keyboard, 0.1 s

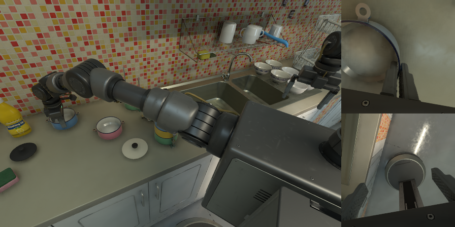R 528 356 516, 0 100 0, 86 0 -51, 110. L -494 638 596, 0 100 0, 46 0 -89, 6. Base. Camera 678, 4 66 75, 100 -7 0

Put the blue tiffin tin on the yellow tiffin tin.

L> x6
